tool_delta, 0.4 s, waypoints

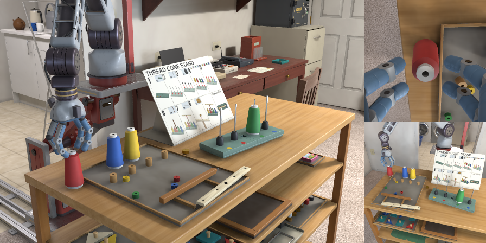R -321 445 1080, 0 100 0, 64 1 76, 46, tips 18 -31 146, 18 31 146, -18 30 146, -18 -30 146. Base. Camera 564, 0 32 95, 100 0 0

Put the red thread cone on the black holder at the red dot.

R500500529500500500501t500500500i500500500m500500500r500499500 B500500500
